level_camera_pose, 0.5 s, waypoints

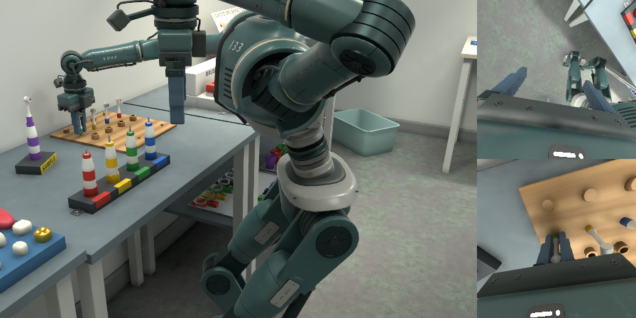R -484 549 1464, 1 100 0, 43 0 90, 13. L -92 243 767, 0 100 0, -8 0 100, 110. Base. Camera 1381, 1 40 92, 100 -1 0
R379637616501600500543500590013 L477561442500600500492500600110 B500500500

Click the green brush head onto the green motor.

R385613609500600500543500590000
